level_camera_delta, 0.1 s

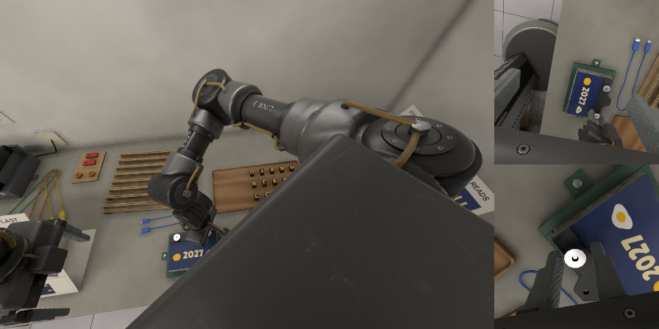R -128 673 186, 0 100 0, -26 0 -97, 30. L -319 416 46, 0 100 0, -14 0 99, 110. Base. Head -44 56. Camera 735, 0 83 56, 100 0 0

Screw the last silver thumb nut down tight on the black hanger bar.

R500500501500499500500 L500500500 B500500500
